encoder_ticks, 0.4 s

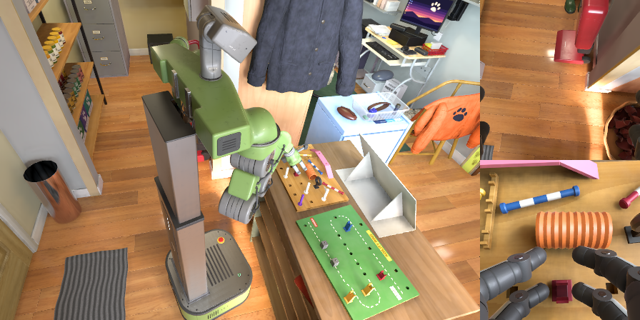R joints -37 -31 90 32 128 83 -59, 524 0 71, 56 -14 -82, -23 -97 0, 21, tips 18 -19 146, 18 19 146, -18 18 146, -18 -18 147. L joints 84 -14 87 66 128 140 -147, 138 679 314, 8 49 -87, 99 -17 0, 126, tips 18 74 147, 18 -74 147, -18 -74 147, -18 74 147. Torso joints 741. Base. Camera -280 -704 1093, 38 61 -70, 88 -47 6
1626,1691,3076,2416,3505,2990,1382,21,18,-19,146,18,19,146,-18,18,146,-18,-18,147,3006,1888,3032,2802,3506,3642,376,126,18,74,147,18,-74,147,-18,-74,147,-18,74,147,741,0,0,2048

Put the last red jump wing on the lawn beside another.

1626,1697,3038,2418,3512,2950,1415,21,18,-19,146,18,19,147,-18,18,146,-18,-18,147,3006,1889,3032,2802,3506,3641,376,126,18,74,147,18,-74,147,-18,-74,147,-18,74,147,741,0,0,2048
